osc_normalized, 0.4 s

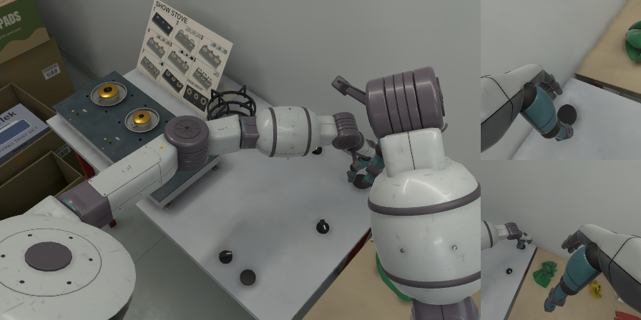R 718 -172 582, 0 0 -100, 100 0 0, 119, tips 21 -14 152, 30 130 154, 6 130 155. L 1043 16 63, 0 0 -100, -92 39 0, 79, tips 21 -8 153, 30 -108 155, 6 -107 155. Base. Camera 188 -366 1183, 40 48 -78, 77 -63 1

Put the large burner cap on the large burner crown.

[0.000, 0.000, 0.000, 0.000, 0.000, 0.000, -1.00, 0.000, 0.000, 0.000, 0.000, 0.000, 0.000, 0.000, 0.000, 0.000, 0.005, -0.006, -0.059, 0.000, 0.000, 0.000, -0.33, 0.000, 0.000, 0.000, 0.000, 0.000, 0.000, 0.000, 0.000, 0.000, 0.000, 0.000, 0.000]
